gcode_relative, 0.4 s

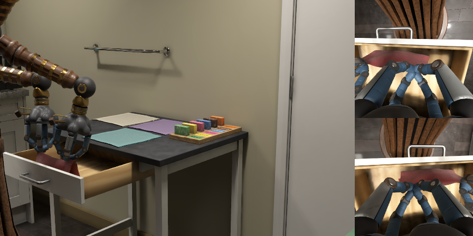R 267 -84 814, -19 21 -96, 72 69 1, 2, tips 0 -13 173, 8 -2 170, 0 9 171, -12 3 173. L 267 85 814, -19 -21 -96, -72 69 -1, 0, tips 0 13 173, 10 3 171, 0 -6 169, -12 -2 174. Base. Camera -778 -1557 1327, 74 64 -20, 66 -75 0

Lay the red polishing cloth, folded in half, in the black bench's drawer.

T1 G91 G1 X21.6 Y-0.2 Z-19.9 A-0.3 B-2.0 C0.0 S0.5
T2 G91 G1 X21.7 Y-0.3 Z-19.9 A-0.1 B-1.8 C-0.1 S0.0
